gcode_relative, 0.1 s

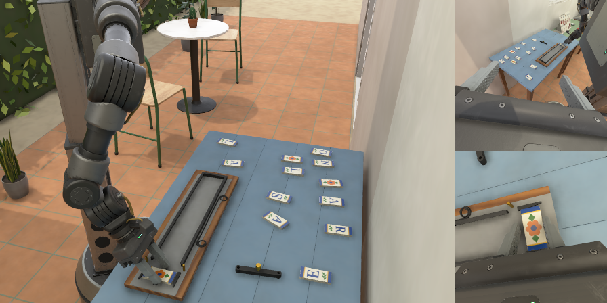R 100 -732 34, 49 -28 -83, -49 -87 0, 42. L 340 257 495, 16 -93 -33, -98 -11 -17, 110. Camera 102 -1443 798, 19 83 -53, 97 -23 0

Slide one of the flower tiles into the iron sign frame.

T1 G91 G1 X6.1 Y9.9 Z-0.3
